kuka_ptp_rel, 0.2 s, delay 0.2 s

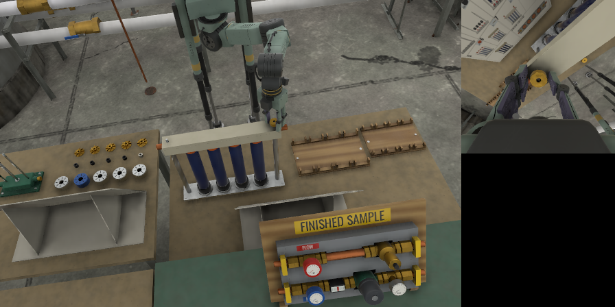R joints -47 111 79 58 -103 -110 26, 809 161 1058, 0 0 -100, -67 -74 0, 39. Torso joints 614. Base. Camera 1644 56 2007, -61 -5 -79, 10 99 -13

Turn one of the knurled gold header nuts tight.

PTP_REL {A1 -0.18, A2 1.32, A3 2.25, A4 -0.21, A5 -2.17, A6 1.13, A7 -22.54}
